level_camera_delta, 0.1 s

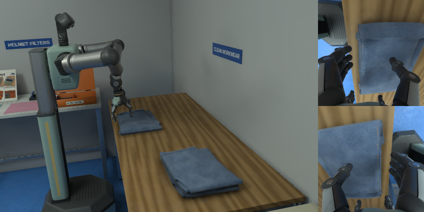R -268 662 1791, 10 100 2, -98 10 -20, 92, tips 0 -55 145, 23 54 147, 0 54 147, -23 54 147. L -297 662 1965, 10 99 3, 98 -10 19, 92, tips 0 55 145, 23 -54 147, 0 -54 147, -23 -54 147. Base. Camera 1558, -1 32 95, 100 5 0

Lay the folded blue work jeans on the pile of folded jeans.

R500503500500500500501t500500500i500500500m500501500r500501500 L500503500500500500501t500500500i500499500m500500500r500499500
